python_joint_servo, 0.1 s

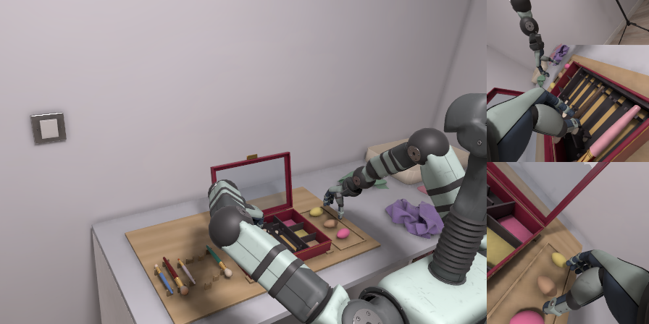R joints 145 -10 -14 107 -10 -3 13, 567 -242 928, -1 0 -100, 98 -18 -1, 72, tips 13 -3 105, 18 81 105, 3 81 105, -10 83 102. L joints 116 27 51 73 20 -51 -103, 569 88 934, 3 -11 -99, 1 99 -11, 0, tips 13 -31 104, 13 -49 105, 6 -37 55, -8 -35 49. Torso joints 653. Base. Camera -226 695 1670, 74 -51 -45, -53 -84 8
right.servo_j([2.527, -0.171, -0.246, 1.864, -0.178, -0.044, 0.232])
right.gripper.move(0.072)
right.move_thumb(0.013, -0.003, 0.105)
right.move_index(0.018, 0.081, 0.105)
right.move_middle(0.003, 0.081, 0.105)
right.move_ring(-0.010, 0.083, 0.102)
left.servo_j([2.023, 0.470, 0.890, 1.281, 0.347, -0.897, -1.791])
left.gripper.move(0.000)
left.move_thumb(0.013, -0.031, 0.104)
left.move_index(0.013, -0.049, 0.105)
left.move_middle(0.006, -0.037, 0.055)
left.move_ring(-0.008, -0.035, 0.049)
torso.move(0.653)
base.move(0.000, 0.000, 0.000)

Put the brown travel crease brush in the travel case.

right.move_thumb(0.013, -0.003, 0.104)
right.move_index(0.018, 0.082, 0.105)
right.move_ring(-0.010, 0.082, 0.102)
left.servo_j([1.955, 0.434, 0.993, 1.330, 0.273, -0.766, -1.705])
left.gripper.move(0.001)
left.move_thumb(0.014, -0.037, 0.102)
left.move_index(0.014, -0.043, 0.103)
